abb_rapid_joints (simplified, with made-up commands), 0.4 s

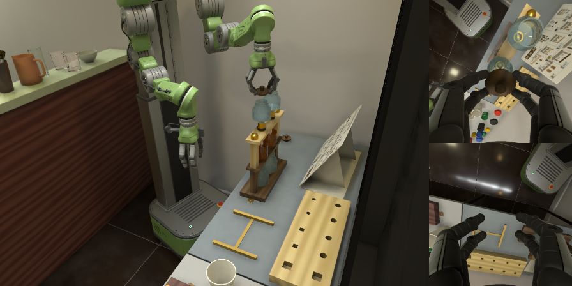R joints 15 -18 75 45 134 128 -4, 484 -308 234, 0 0 -100, -54 84 0, 53, tips 18 -35 146, 18 35 146, -18 35 146, -18 -35 146. L joints -23 20 78 17 112 156 3, 555 3 426, 0 1 -100, 67 74 1, 39, tips 19 27 146, 18 -27 146, -18 -27 146, -18 28 146. Torso joints 823. Base. Camera 1270 -898 878, -64 57 -51, 69 72 -6
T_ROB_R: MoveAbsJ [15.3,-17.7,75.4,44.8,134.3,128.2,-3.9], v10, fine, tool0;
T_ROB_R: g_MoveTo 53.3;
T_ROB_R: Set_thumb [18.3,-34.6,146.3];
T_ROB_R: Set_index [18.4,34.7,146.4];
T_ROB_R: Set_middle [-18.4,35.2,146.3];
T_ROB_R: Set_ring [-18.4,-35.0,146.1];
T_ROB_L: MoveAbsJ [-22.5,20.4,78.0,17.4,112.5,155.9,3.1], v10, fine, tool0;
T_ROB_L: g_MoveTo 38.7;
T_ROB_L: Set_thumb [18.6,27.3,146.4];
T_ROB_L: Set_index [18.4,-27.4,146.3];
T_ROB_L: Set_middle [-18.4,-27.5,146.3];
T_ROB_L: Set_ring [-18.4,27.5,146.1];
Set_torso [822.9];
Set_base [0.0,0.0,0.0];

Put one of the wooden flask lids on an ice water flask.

T_ROB_R: MoveAbsJ [15.4,-18.0,76.6,43.3,134.9,127.2,-3.3], v20, fine, tool0;
T_ROB_R: g_MoveTo 53.4;
T_ROB_R: Set_thumb [18.5,-35.0,146.2];
T_ROB_R: Set_index [18.4,34.6,146.5];
T_ROB_R: Set_middle [-18.4,35.0,146.3];
T_ROB_R: Set_ring [-18.4,-35.1,146.1];
T_ROB_L: MoveAbsJ [-22.8,18.4,75.7,20.3,117.0,151.0,7.8], v50, fine, tool0;
T_ROB_L: g_MoveTo 23.9;
T_ROB_L: Set_thumb [18.2,15.5,143.1];
T_ROB_L: Set_index [18.4,-10.8,141.4];
T_ROB_L: Set_middle [-18.4,-11.3,141.8];
T_ROB_L: Set_ring [-18.4,11.5,141.6];
Set_base [-0.1,0.0,0.0];
